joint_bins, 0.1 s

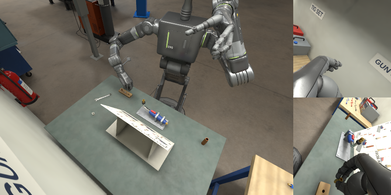R joints 7 59 -15 121 79 -69 -35, 333 -244 107, 1 0 -100, 38 92 0, 2, tips 16 38 124, 24 55 125, 6 55 125, -10 41 60, -21 41 54. L joints 91 24 -29 114 29 -112 115, 488 148 660, 76 -56 -31, -60 -80 -4, 96, tips 15 12 123, 21 -106 124, 4 -106 125, -13 -107 122, -28 -104 102. Torso joints 371. Base. Camera 916 159 878, -57 -25 -79, -42 91 1

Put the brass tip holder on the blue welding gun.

147 121 119 120 138 110 110 0 128 128 128 128 128 128 128 127 128 128 128 128 128 128 127 128 128 128 128 128 128 128 255 128 128 128 128 128 128 128 128 128 128 128 128 128 128 128 128 128 128 128
